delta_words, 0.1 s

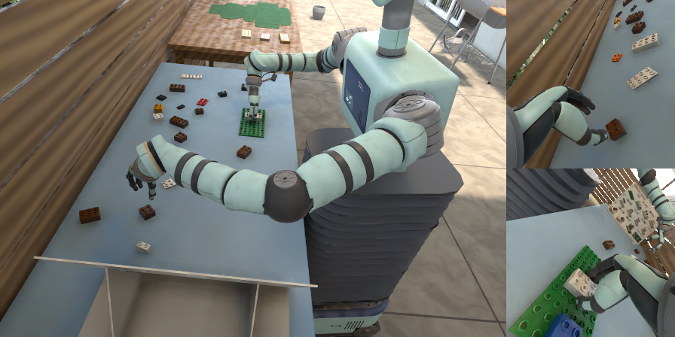R 60 686 1124, 0 100 0, -8 0 -100, 29, tips 12 17 104, 18 59 104, 4 59 104. L -225 620 614, 0 100 0, 76 0 -65, 40, tips 13 -13 104, 18 -66 105, 3 -66 105. Base. Camera 1448, 6 65 76, 100 -9 0

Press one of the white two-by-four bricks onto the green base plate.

R down 1 tipaway 0 open 5t500496500i500504500m500504500 L right 0 open 1t500500500 B500500500
